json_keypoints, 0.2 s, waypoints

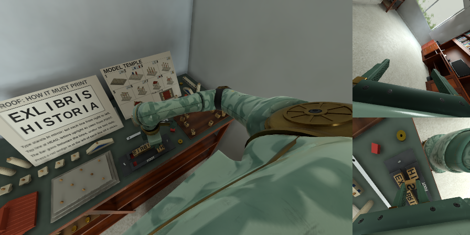R 378 -127 877, -1 0 -100, -96 30 0, 25. L -32 376 626, -91 34 -25, 11 75 65, 110. Base. Head -38 51. Camera 121 -46 1381, 49 -39 -78, -62 -79 0
{"right": {"points": [378.7, -126.8, 997.4, 399.5, -133.7, 877.3, 356.7, -120.5, 877.5]}, "left": {"points": [76.4, 335.3, 656.3, -25.5, 425.3, 668.8, -39.2, 327.7, 584.0]}, "base": [0.0, 0.0, 0.000], "head": [-0.663, 0.893]}

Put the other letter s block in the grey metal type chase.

{"right": {"points": [373.9, -107.4, 987.1, 390.2, -109.6, 866.9, 354.7, -104.8, 867.3]}, "left": {"points": [76.1, 335.1, 656.7, -25.8, 425.1, 669.2, -39.4, 327.5, 584.4]}, "base": [0.1, 0.8, 0.000], "head": [-0.648, 0.901]}
